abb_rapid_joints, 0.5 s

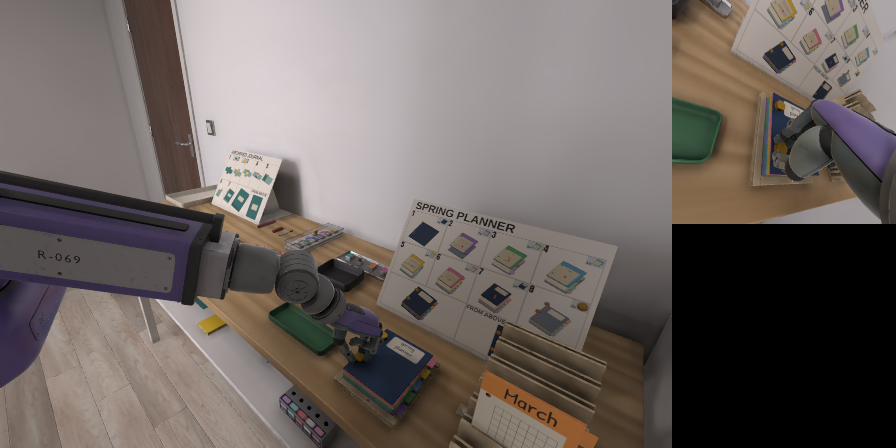R joints 20 74 18 5 -36 -18, 610 -185 53, -1 -10 -100, 99 -13 1, 11, tips 14 35 121, 23 59 122, 5 62 122, -8 28 64, -16 31 56. Torso joints 693. Base. Camera 345 -559 517, 46 80 -38, 87 -49 1
MoveAbsJ [20.3,73.6,18.0,5.4,-36.1,-17.7], vmax, fine, tool0;
g_MoveTo 11.0;
Set_thumb [14.2,34.5,120.9];
Set_index [23.3,58.8,122.1];
Set_middle [5.2,62.3,122.4];
Set_ring [-7.7,28.3,64.3];
Set_little [-16.5,30.9,56.2];
Set_torso [693.4];
Set_base [0.0,0.0,0.0];

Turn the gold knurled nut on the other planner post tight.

MoveAbsJ [8.9,74.8,61.7,-39.4,-61.0,68.0], vmax, fine, tool0;
g_MoveTo 0.0;
Set_thumb [17.5,54.8,112.1];
Set_index [21.3,48.8,119.2];
Set_middle [5.2,51.3,117.6];
Set_ring [-8.0,28.4,63.3];
Set_little [-16.2,30.6,57.4];
Set_base [-0.1,-0.1,0.0];
